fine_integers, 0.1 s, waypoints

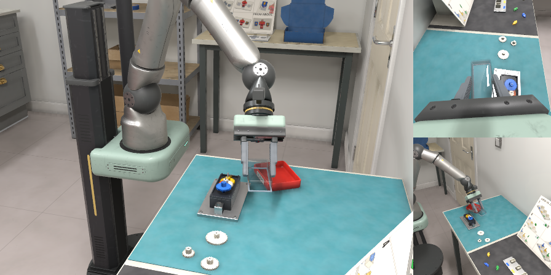R 455 -367 894, 13 -64 -76, -98 -21 1, 47. Camera 551 -1194 1340, -23 89 -41, 97 25 0
45522,-36681,89421,20152,-16266,7398,4714

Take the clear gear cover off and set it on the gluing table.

48063,-36979,88203,20949,-15530,7815,3494
